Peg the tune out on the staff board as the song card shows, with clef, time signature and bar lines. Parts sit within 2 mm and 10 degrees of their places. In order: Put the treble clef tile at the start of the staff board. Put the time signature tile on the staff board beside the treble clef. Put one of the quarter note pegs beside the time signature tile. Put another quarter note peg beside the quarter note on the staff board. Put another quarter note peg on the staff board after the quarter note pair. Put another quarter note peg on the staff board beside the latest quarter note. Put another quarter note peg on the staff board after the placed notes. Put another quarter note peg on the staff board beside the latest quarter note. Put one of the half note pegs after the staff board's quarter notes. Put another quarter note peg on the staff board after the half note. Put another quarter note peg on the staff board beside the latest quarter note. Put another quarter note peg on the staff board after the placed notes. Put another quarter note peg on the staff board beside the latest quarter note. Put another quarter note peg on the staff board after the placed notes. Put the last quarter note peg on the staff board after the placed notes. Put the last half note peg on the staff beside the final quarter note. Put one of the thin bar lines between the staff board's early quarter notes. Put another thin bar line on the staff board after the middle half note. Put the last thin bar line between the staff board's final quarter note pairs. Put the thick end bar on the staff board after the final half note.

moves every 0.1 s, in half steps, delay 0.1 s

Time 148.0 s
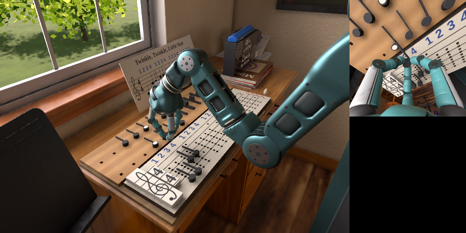C533 R494611401498600500597502475014t500484652i513507651m487508652e550592361

R599502510500498500500
R587508510
R572516508
R549522504
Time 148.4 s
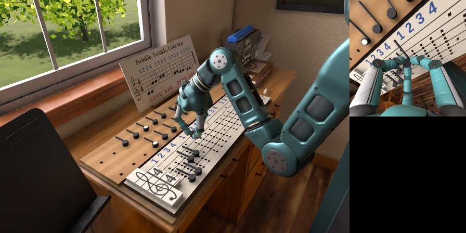C533 R515613403497600500597503476014t500484652i513507651m487508652e563596356

R527524502
R510520500
R502516502
R500510500
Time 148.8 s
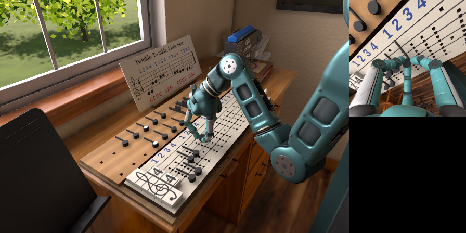C533 R518617404498600500597502476014t500484652i513507651m487508652e566597353

R500506500
hold
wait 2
R500500500500498500500
R500504500500494500500
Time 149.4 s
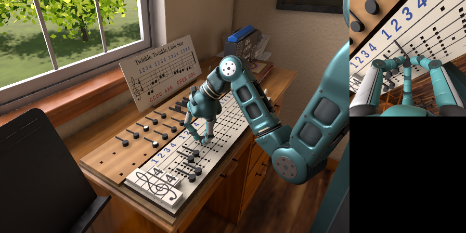C533 R518618404498600500597502476014t500484652i513507651m487508652e567597353

R500508500500492500500
R500510500
R500512500
R500512500
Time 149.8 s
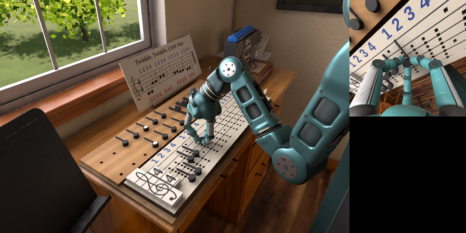C533 R518619404498600500598502480014t500484652i513507651m487508652e567597353

R500512500
R500510500t500511494i487494493m513492493
Ri487494493m513492493
R500502500i487494493m513492493
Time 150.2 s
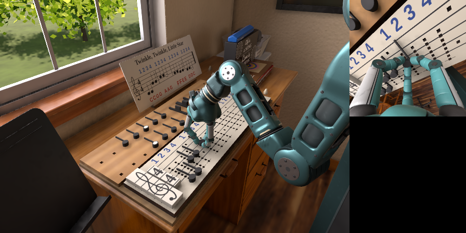C533 R518622404498600500598502480014t500484652i513507651m487508652e567597352

Ri487494493m513492493
Ri487494493m513492493
Ri487494493m513492493
Rt500510495i488495494m512492493
R500502500t500505498i495498497m505497497
Rt500499500i501500500m499500500
R500502500t500499500
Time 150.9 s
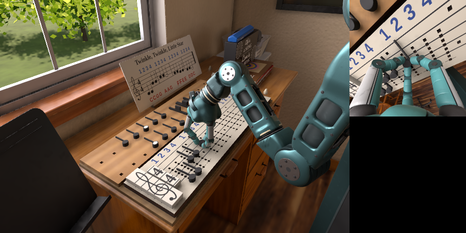C533 R518622404498600500598502480015t500484652i514508651m486508652e568597352

Rt500498500i501501500m499501500
Rt500498500i502501500m498501500
R500500500t500496500i503502500m496502500
R500490500t500493500i507504501m493504501
R500476500t500493500i507504501m493504501
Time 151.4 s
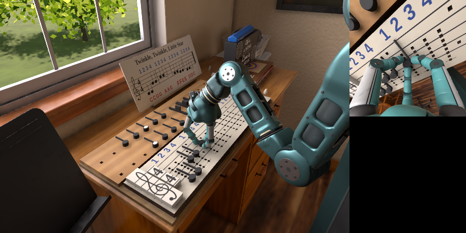C533 R518622404498600500598502480021t500480652i516509651m484509651e568597352

R494466501t500497501i504502501m496502501
R486462500500502500500
R468464501t500501500
R444466503500504500500
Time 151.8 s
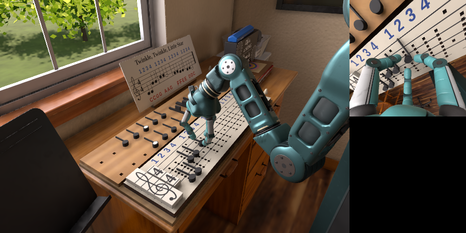C533 R517616404498600500598502479034t500475653i521512653m478513653e565597355

R422478505500506498500
R404490506
R395498505500504500500
R393500505500504500500
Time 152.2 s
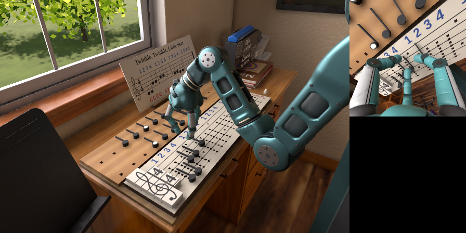C533 R503612405499600500597501476033t500475652i521512653m478513653e556593361

R393500505500506500500
R393500505
R393500505500504502500
R393500505500504502500
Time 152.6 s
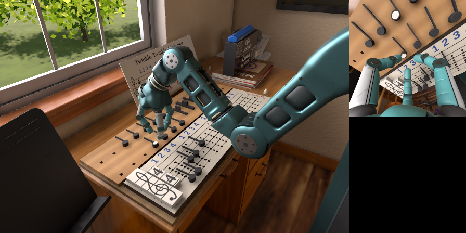C533 R481612406500600500596500473033t500475652i521512653m478513653e542587366

R404506506500506502500
R418516505
R442524504502504500500
R464526502502504500500
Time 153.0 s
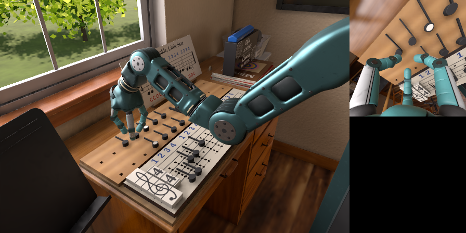C533 R461613407500600499595500470033t500475652i521512653m478513653e530579369

R486524500
R496518501
R500512502
hold
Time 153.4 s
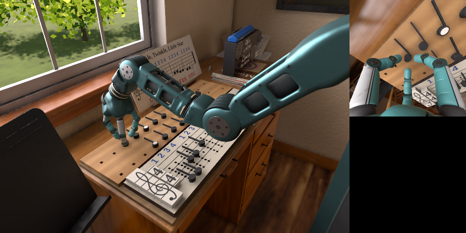C533 R456618407501600500595499469033t500475652i521512653m478513653e527578368

hold
R500500500
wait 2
R502516500t500503500i496498500m504498500
R502528498500502500500t500509500i495497500m509495500
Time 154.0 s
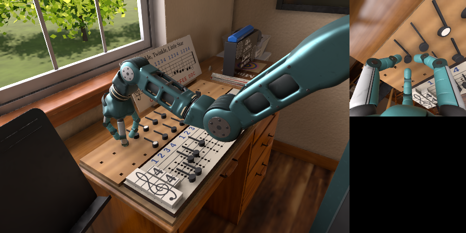C533 R456618407500600500595500469033t500475652i521512653m478513653e527578368

R502526498t500510500i495497500m505497500
Rt500505500i495497500m505497500
Rt500503500i495497500m504498500
Rt500503498i494497497m507496497
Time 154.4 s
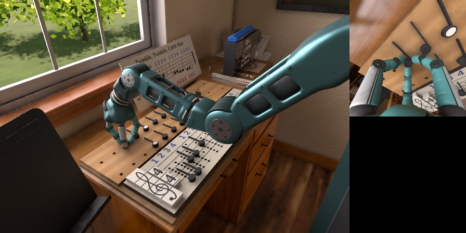C533 R456622407500600500595500468019t500484652i517510653m484509653e528579368

Rt500508495i489494493m512493493
R500498500t500510495i487493492m513492492
R500486500
R500472500t500510495i487492492m513492492
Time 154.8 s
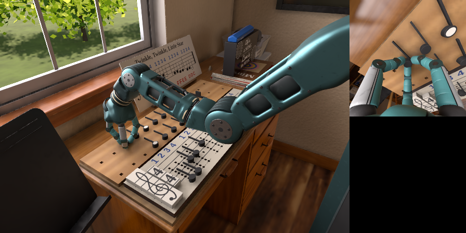C533 R456622407500600500595500468015t500485651i515509652m487508652e528579368

R506464501
R518462501i487492493m514492492
R543464503
R567470503
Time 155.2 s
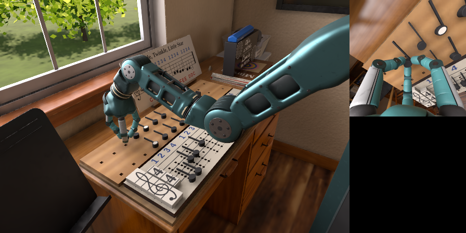C533 R458616407500600500595500468015t500485651i515508652m487508652e528579368

R592480503498498502500
R606490503
R614498505
R614500505
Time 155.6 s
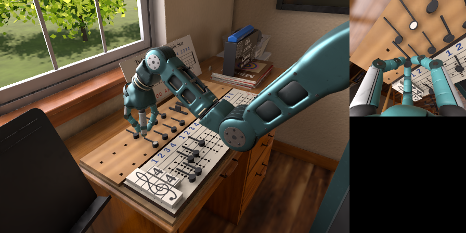C533 R475611408498600500595502469015t500485651i515508652m487508652e539585367

R614502505
R614502505
R614502505i487491493m513491492
R612502504500498500500i487491493m513491492
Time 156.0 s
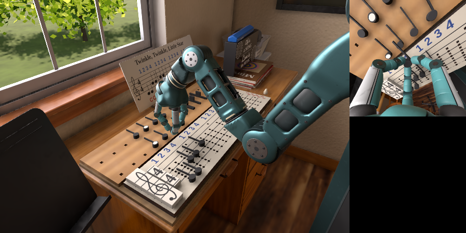C533 R501611409498600500595502469015t500485651i515508652m487508652e556593363

R600508504i487491493m513491492
R584514504i487491493m513491492
R555522503i487491493m513491492
R531526501i487491493m513491492
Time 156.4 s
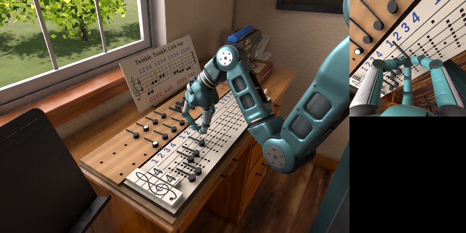C533 R521613410498600500595502469015t500485651i515508652m487508652e565596358

R510522500i487491493m513491492
R502514502i488491493m513491492
R500510500i488491493m513491492
R500506500i488490493m513491492
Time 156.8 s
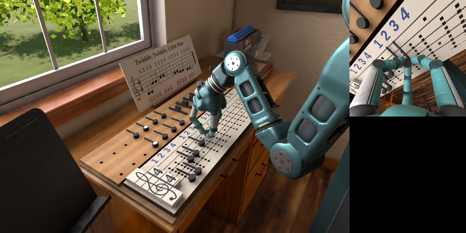C533 R523617410498600500595502469015t500485651i515508652m487508652e566597356

Ri488490493m513490492
Ri488490493m513490492
Ri488490493m513490492
Ri488490493m513490492
R500500500i488490493m513490492
R498502500i488490493m513490492
R496506499i488490493m513490492
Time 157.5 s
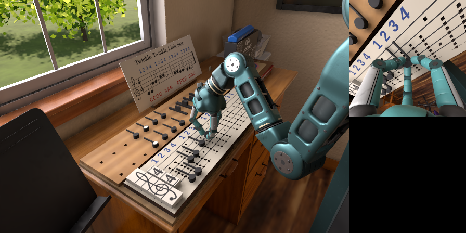C533 R523618410498600500595502469015t500485651i515508652m487508652e567597356

R496510499i488490493m513490492
R500512500i488490493m513490492
R500512500i488490493m513490492
R502514500i488490493m513490492
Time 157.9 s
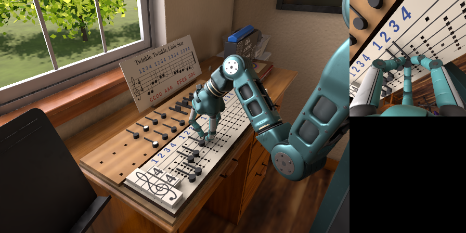C533 R522619410498600500595502469015t500486651i515508652m487508652e567597355

R502516500i488490493m513490492
R500518500t500509496i488490493m513490492
R498500500i489490493m513490492
hold
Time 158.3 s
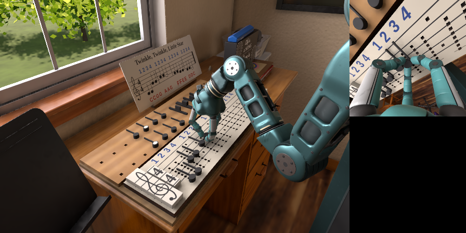C533 R522620410498600501595502470014t500486651i514508651m487508652e567597354

Rt500510495i486492492
hold
R502502500
hold
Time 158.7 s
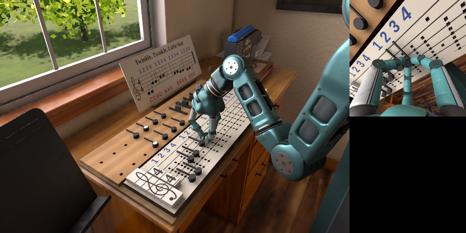C533 R522619410498600500595502469015t500485651i514508652m487508652e567597355

R502502500
R504500497
R506502497
R504506497
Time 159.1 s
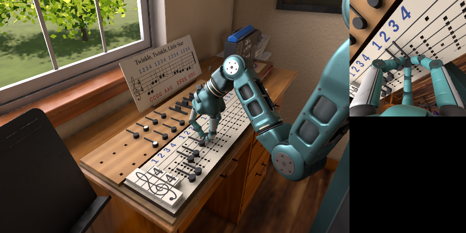C533 R523620409498600500595502469015t500485651i514508652m487508652e567597355

R500510500
R500514500
R502512500
R502508500
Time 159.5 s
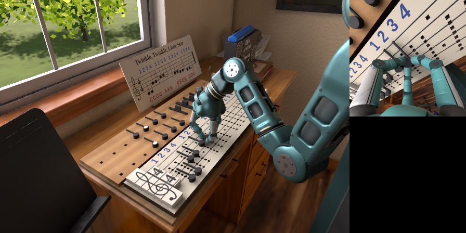C533 R523622409498600500595502469015t500485651i514508652m487508652e568597354

hold
hold
R500504500t500509496i489493494m512493494
Rt500504499i495497498m505497498
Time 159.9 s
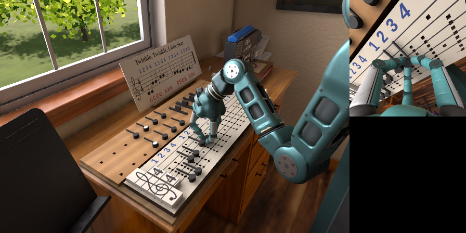C533 R523622409498600500595502469015t500485651i514508651m487508652e568597353

Rt500499500i501500500m499500500
hold
R502504500t500499499i502501500m498501500
R502500500t500498499i502501500m498501500
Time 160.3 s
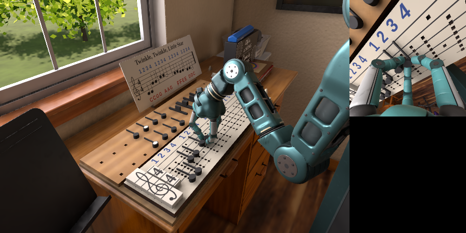C533 R523622409498600500595502469017t500483652i515509651m486508652e568597353

R502488500t500495500i505503500m495503500
R498474500t500493501i507504501m492504501
R492464499i505503501
R481462497i502501501m497502501
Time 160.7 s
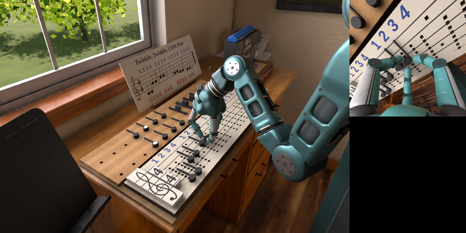C533 R523619409498600500595502469030t500477652i521512652m480511652e567597354

R459464495500502500500
R434470493
R411482490500502498500t500499500
R397494489500502498500
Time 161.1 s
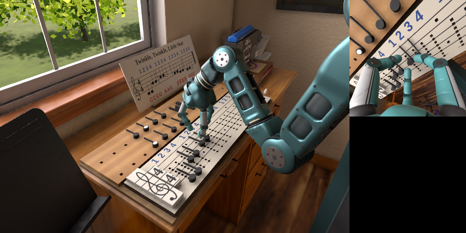C533 R513612408499600500595501468033t500476652i522512652m478513653e562595359

R388500486500504500500
R391502488
R403510488500502500500
R419518491500502500500
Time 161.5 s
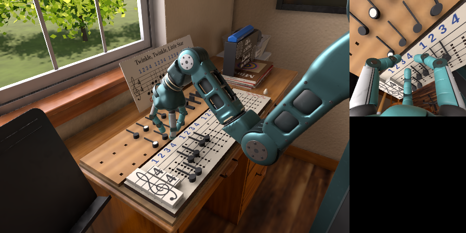C533 R491612406500600500594500467034t500475652i522512652m478513653e550591363

R446524495
R471526497500502502500
R489522498
R498516498
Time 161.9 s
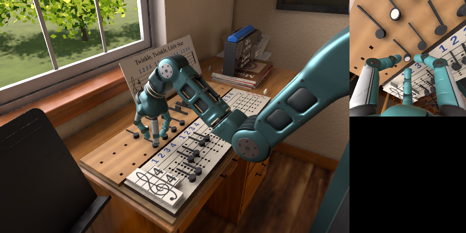C533 R481617405500600499594500465034t500475652i522512652m478513653e544589363

R500508500
R500504500
hold
hold
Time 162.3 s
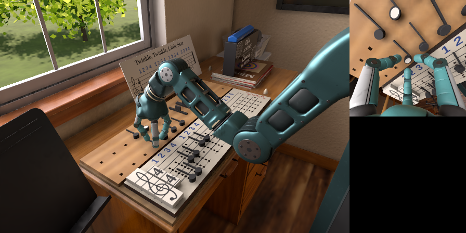C533 R481619404500600500594500465034t500475652i522512652m478513653e545590363

R500500500
hold
R500502500t500502500i498499500m503498500
R500514500t500507500i493496500m508496500
R502524500500502500500t500504500i498499499m502499499
R502520498t500504498i494496497m506497497
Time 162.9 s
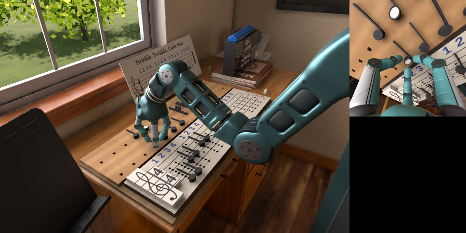C533 R481621404500600500594500465025t500479652i518510653m482510653e545590362

Rt500501500i498499500m502499500
Rt500503501i498499501m502499501
Ri499499501m502499501
Rt500504500i497498500m503498500
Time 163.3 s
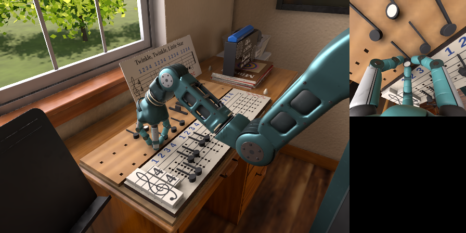C533 R481622404500600500593500464019t500482652i516509652m485509652e546590361

R500498500i496498498m504498498
R500486500t500506496i491495495m509495495
R500474502t500510494i486492492m514492492
R507464503t500511494
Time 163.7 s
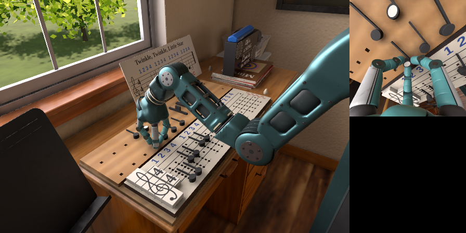C533 R481621404499600500593500464016t500483652i514508651m487508652e546590362

R517462503t500510495
R537464506
R559470513
R582482517
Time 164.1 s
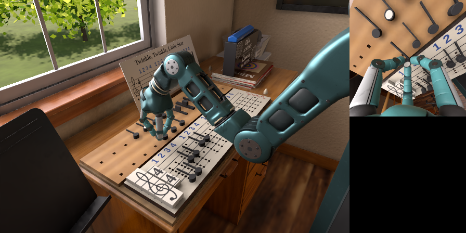C533 R488613406499600500593501464015t500484651i513508651m487508652e547590363

R594494519500498500500
R601500520
R603500520
R601500520
